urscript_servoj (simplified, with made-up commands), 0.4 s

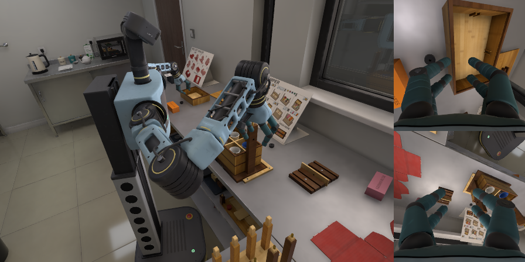R joints 107 77 -76 116 106 -101 -90, 413 -298 344, 18 15 -97, -67 74 -1, 47, tips 19 -32 131, 19 32 131, -19 32 131, -19 -32 131. L joints 97 118 -108 73 -80 57 -27, 241 750 99, 36 14 -92, 86 34 39, 30, tips 19 23 131, 19 -23 131, -19 -23 131, -19 23 131. Torso joints 722. Base. Camera 183 -854 753, 6 84 -54, 99 -13 -9
right: servoj([1.8610, 1.3446, -1.3329, 2.0161, 1.8581, -1.7659, -1.5625])
right: rq_move(147)
right: set_thumb([0.019, -0.032, 0.131])
right: set_index([0.019, 0.032, 0.131])
right: set_middle([-0.019, 0.032, 0.131])
right: set_ring([-0.019, -0.032, 0.131])
left: servoj([1.6999, 2.0579, -1.8926, 1.2770, -1.3897, 0.9936, -0.4649])
left: rq_move(187)
left: set_thumb([0.019, 0.023, 0.131])
left: set_index([0.019, -0.023, 0.131])
left: set_middle([-0.019, -0.023, 0.131])
left: set_ring([-0.019, 0.023, 0.131])
set_torso([0.722])
set_base([0.000, 0.000, 0.0000])

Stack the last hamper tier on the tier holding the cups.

right: rq_move(146)
left: servoj([1.6996, 2.0518, -1.9017, 1.2720, -1.3941, 0.9801, -0.4587])
left: rq_move(186)
set_base([0.000, 0.000, 0.0003])
